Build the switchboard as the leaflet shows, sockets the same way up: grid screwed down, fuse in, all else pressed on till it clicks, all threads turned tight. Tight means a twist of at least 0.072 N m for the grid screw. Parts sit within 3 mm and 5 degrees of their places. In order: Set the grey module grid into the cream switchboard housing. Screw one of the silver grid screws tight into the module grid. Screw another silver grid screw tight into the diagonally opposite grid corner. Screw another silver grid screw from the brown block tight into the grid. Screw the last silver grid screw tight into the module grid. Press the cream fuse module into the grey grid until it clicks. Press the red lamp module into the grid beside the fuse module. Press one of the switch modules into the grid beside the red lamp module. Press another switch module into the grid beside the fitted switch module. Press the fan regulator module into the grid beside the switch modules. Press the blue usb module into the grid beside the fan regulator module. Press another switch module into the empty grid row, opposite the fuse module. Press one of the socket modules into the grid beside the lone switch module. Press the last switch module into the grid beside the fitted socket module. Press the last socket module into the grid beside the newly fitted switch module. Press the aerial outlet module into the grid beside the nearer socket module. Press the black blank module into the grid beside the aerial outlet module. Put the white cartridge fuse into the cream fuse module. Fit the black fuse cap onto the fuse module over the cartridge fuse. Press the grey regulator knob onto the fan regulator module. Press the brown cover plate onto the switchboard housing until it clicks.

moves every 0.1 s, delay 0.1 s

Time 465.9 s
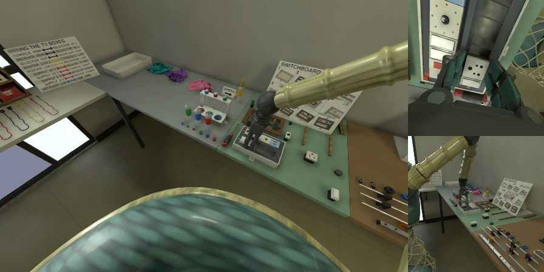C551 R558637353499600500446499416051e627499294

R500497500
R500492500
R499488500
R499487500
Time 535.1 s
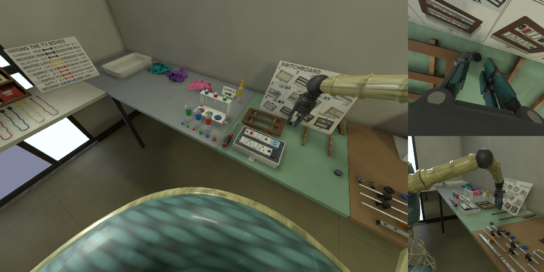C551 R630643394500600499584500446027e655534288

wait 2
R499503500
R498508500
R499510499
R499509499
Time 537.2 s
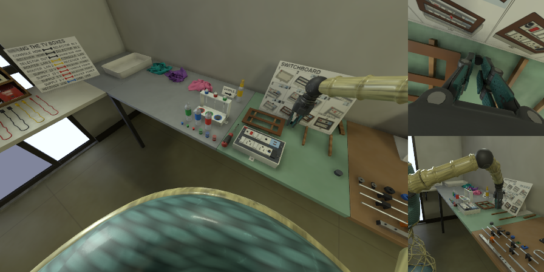C551 R628642393500600500583500443016e654531288

R460484490500523500500e489480502
R449489488499530500500e484476506
R444490486499533500500e479473509
R442491485500534500500e475471510
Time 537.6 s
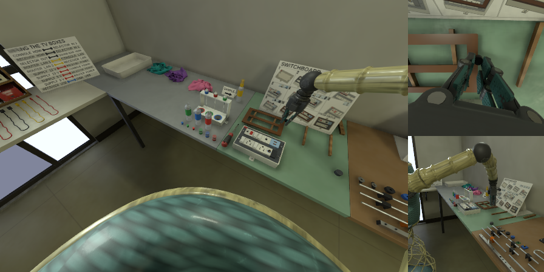C551 R610636389500600500557500418016e647521290

R443491484500535500500e472470511
R443490485499535501500e469469512
R442491485499535501500e465469513
R442491485500535501500e461469513
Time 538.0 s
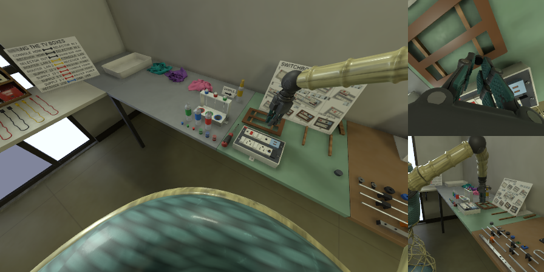C551 R586632382500600500509500400016e634507295

R443490485500535500500e458469512
R448491486500532500500
R456493488500527501500
R468498491499519501500
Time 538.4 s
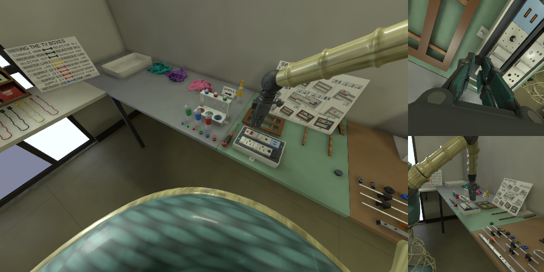C551 R563628376501600500461501408016e616494300

R480504495499512501500
R490509498500506501500
R497511500
R500508500500500500500
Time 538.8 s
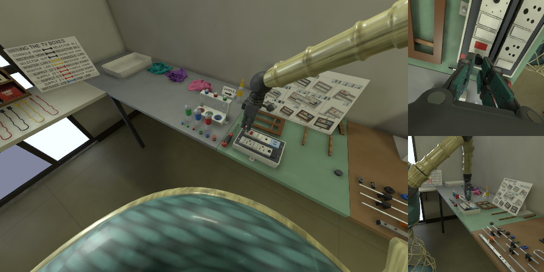C551 R555630374500600500446500416016e610493303

R500504500
hold
hold
hold
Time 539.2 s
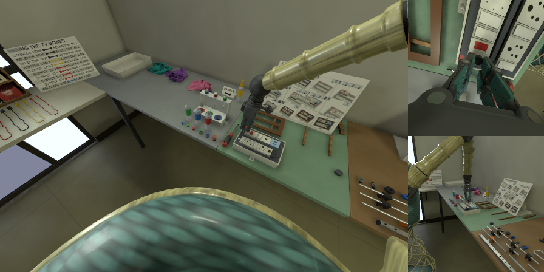C551 R555632374500600500446500416016e609494303

hold
hold
R500500500
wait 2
R500504500
R500507500
R500507500
R500505500
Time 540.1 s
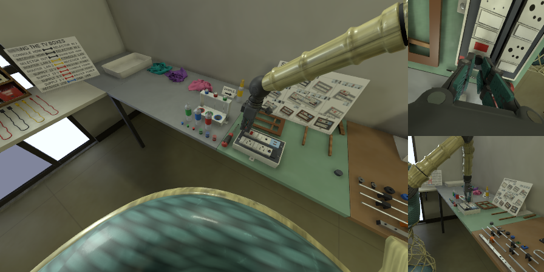C551 R555634374500600500447500416016e609495305

hold
hold
R500502500
R500503500
R500506500
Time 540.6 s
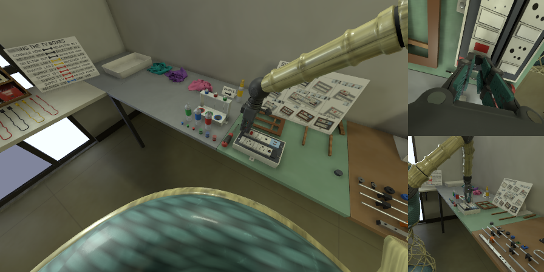C551 R555635374500600500447500416016e609495305

R500509500
R500510500
hold
hold
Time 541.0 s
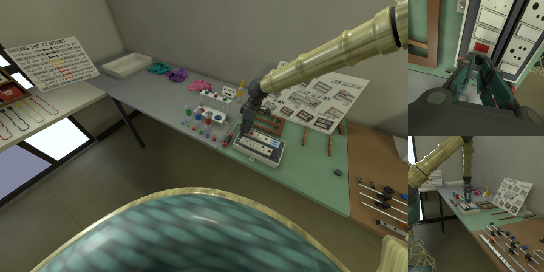C551 R555635375501600500447500415016e608495306

hold
hold
R500505500e505504501
R500501500e506503499
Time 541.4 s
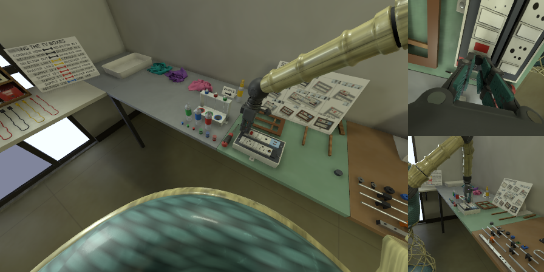C551 R555635374501600500447500415016e609495306

R500499500
hold
R500498500
hold
hold
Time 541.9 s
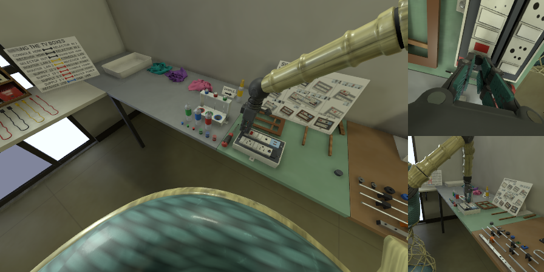C551 R555635374500600500447500415016e610495305

R500498500500500500522
hold
hold
hold
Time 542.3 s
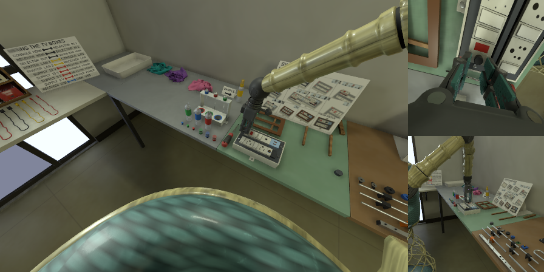C551 R555635374500600500447500415038e610495305

hold
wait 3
R500497500
R500492499
R505489496
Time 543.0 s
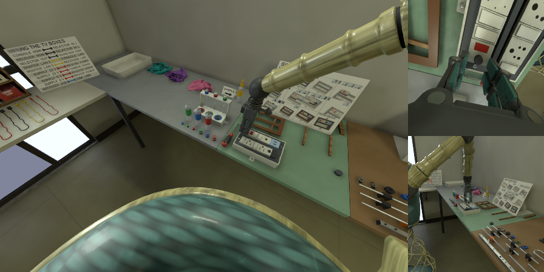C551 R555634374500600500447500416038e610495304

R514492492
R527496485
R540499478e529497474
R548500473e535498467
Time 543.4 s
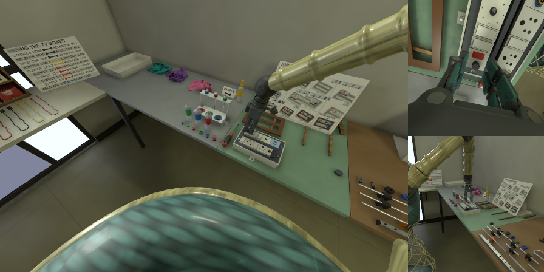C551 R564631369500600500447500415038e618492295

R552501470e536499463
R554501469e536500460
R555501468e536501458
R555501468e534503457
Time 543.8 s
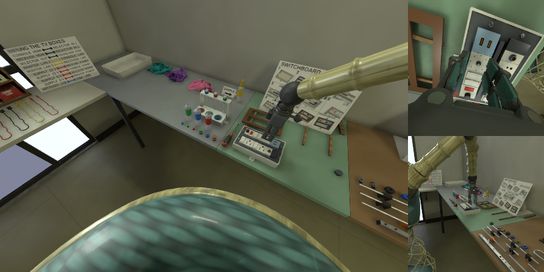C551 R586632356499600500447500415038e634492278

R555501469e532505455
R554501469e531507453
R555500469e529508452
R555500468e527509451
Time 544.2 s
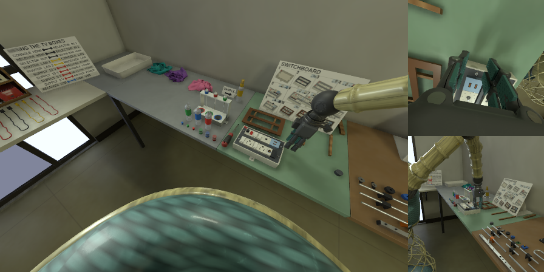C551 R610632343499600500447500415038e648495257

R555501468e525511451
R555501469e522513450
R555501469499501498500e520514450
R551502471e516514455
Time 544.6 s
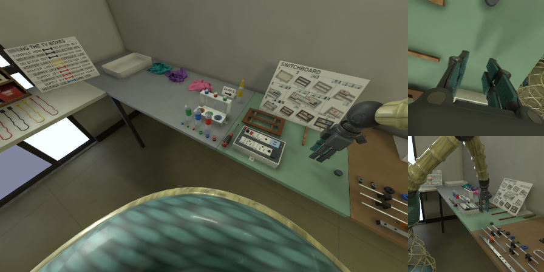C551 R633633329499600500446500416038e659502234

R544503475e512512464
R533509482
R519517490
R508520496
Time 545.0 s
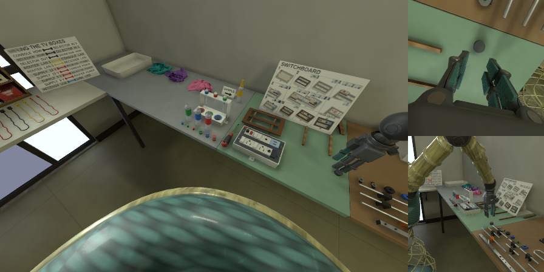C551 R650636320500600500446500416038e664507224

R503516499
R501509500
hold
hold
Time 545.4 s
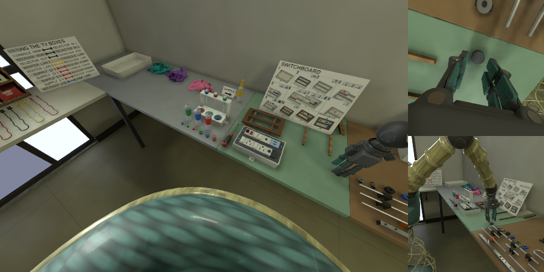C551 R651642319500600499446499416038e664508227

hold
hold
R499504500e503505499
R499508500501500500500e503506502
R499510500e502504505
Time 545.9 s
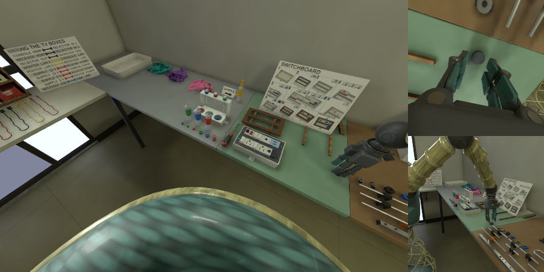C551 R651643319500600499446500416038e665510227

R498509501e502503506
R498506501
hold
hold
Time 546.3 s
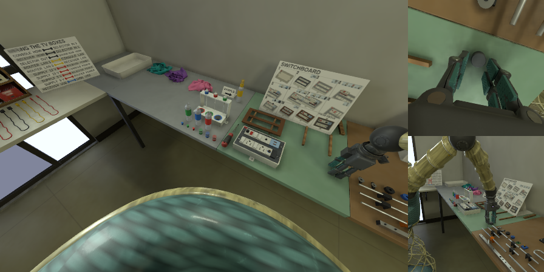C551 R651647319500600500446500416038e665511229

hold
hold
hold
R500499500500500500462
hold
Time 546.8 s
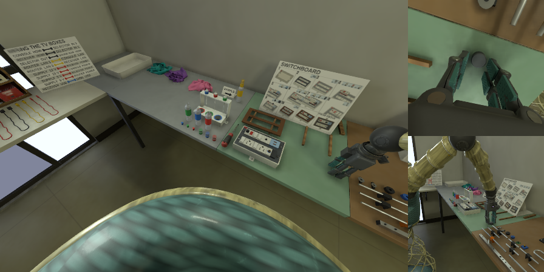C551 R651647319500600500446500416038e665511228

R499500500
R499500500
hold
hold
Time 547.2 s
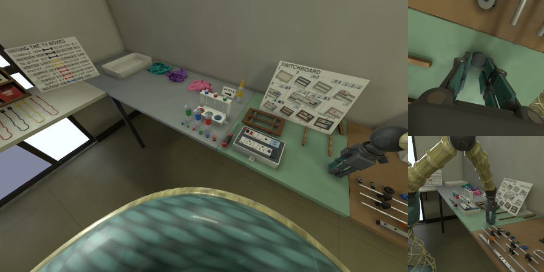C551 R651647319500600500446500416026e665511228

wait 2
R499497500
R499492500
R495488502
R487488506
R476490513e492491516
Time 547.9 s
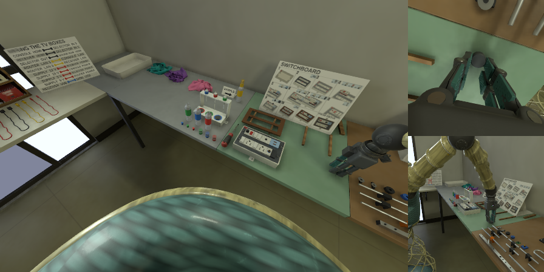C551 R650643320500600500446500416026e664508229

R465490520e490489526
R457490524e486486534
R452488526e482484538
R450488527e481486538
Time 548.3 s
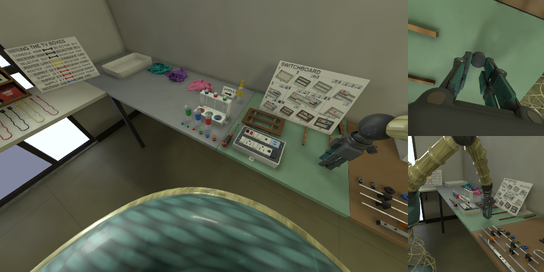C551 R634639328501600500446500416026e657502243

R449488527e479487539
R449489528e477487539
R450489528e476488538
R450488528e475490537
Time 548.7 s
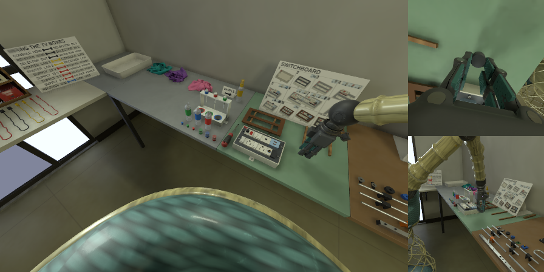C551 R613634340501600500446500416026e647495260

R449488528e473491536
R450488528e472492535
R451489527500499501500
R455489525
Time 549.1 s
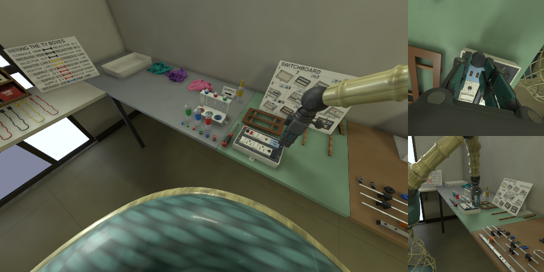C551 R591629352501600500446500416026e634491276

R463492520
R474496515e486500517
R485503509
R493509504
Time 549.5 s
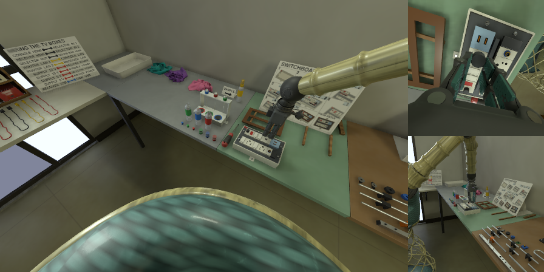C551 R578627360501600500447500415026e627490285

R497511501
R499508500
hold
hold
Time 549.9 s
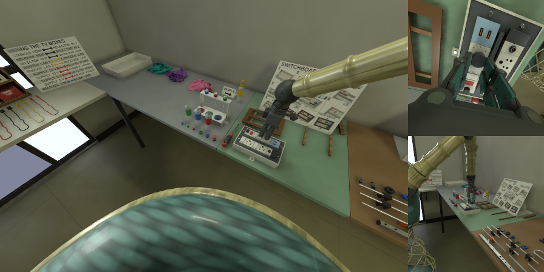C551 R576631361500600500447500415026e626492287

hold
R500503500
R501505500
R501506500
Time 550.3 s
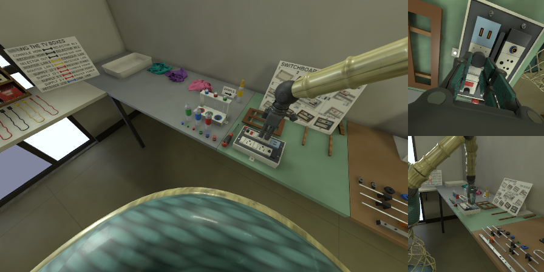C551 R576632361500600500447500415026e626492288

R500505500
hold
R500501500
hold
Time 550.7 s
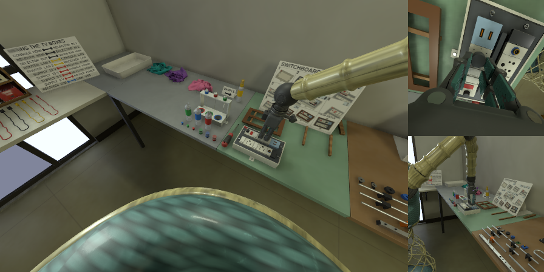C551 R577633361500600500447500415026e626493289

hold
R500503500
R500506500
R500508500
R500508500
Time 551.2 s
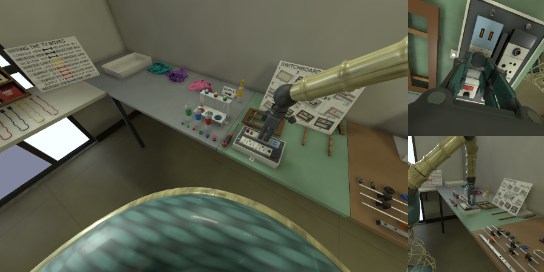C551 R577635361501600500447500415026e625493290

R500508500
hold
hold
hold
hold
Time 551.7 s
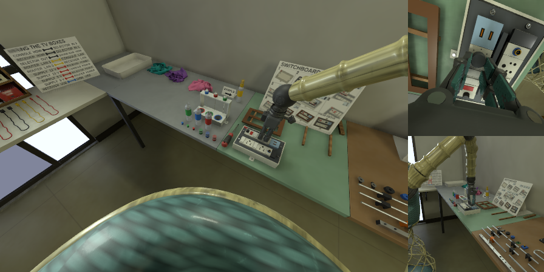C551 R577635361501600500447500415026e624493291

R501504500
R501500500
R500499500
R500498500
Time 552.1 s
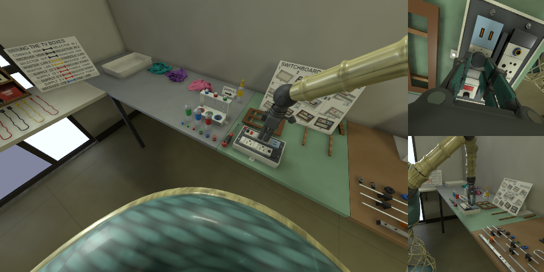C551 R576634361500600500447500416026e625493289

Re504501498
hold
hold
R500498500500500500510
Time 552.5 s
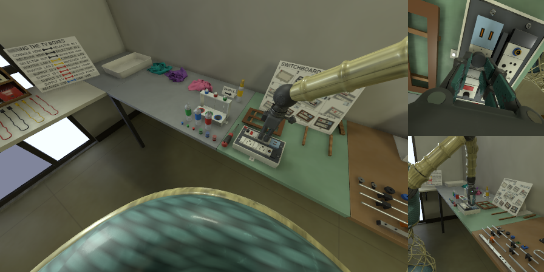C551 R576634361500600500447500415026e625493289

R500498500500500500508
hold
hold
hold
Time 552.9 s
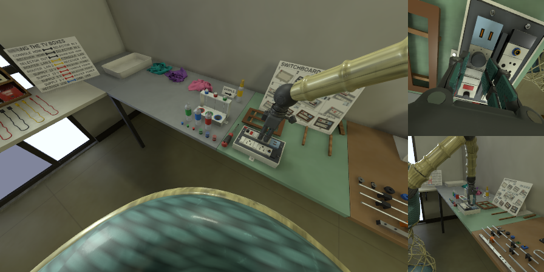C551 R577634361500600500447500416036e626493289

hold
R500499500
R500494500
R500489500
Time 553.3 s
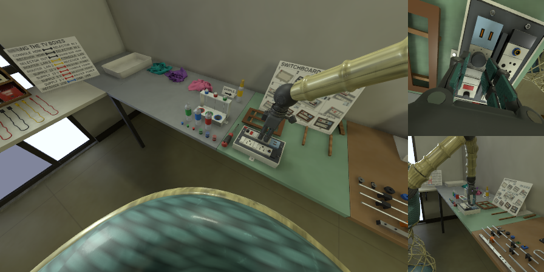C551 R577633361500600500447500415034e626493288

R499487499
R499489499
R500493500
hold
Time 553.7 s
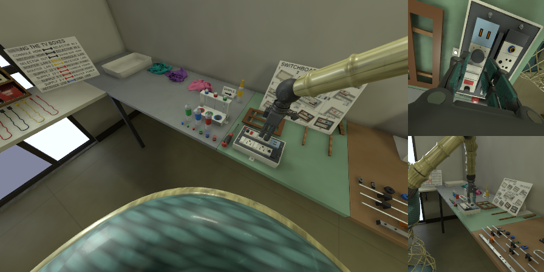C551 R577629361500600500447500415034e626491286

hold
hold
R500495500500500500466
R500490499500501500500
R500490497500506500500
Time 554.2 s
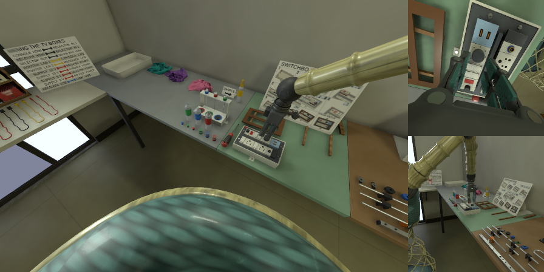C551 R577626360500600500446500416022e626490284

R501494493500513500500e496492493
R502498489500522500500e491488493
R504501485500530500500e485483493
R505502481500537500500e478478493
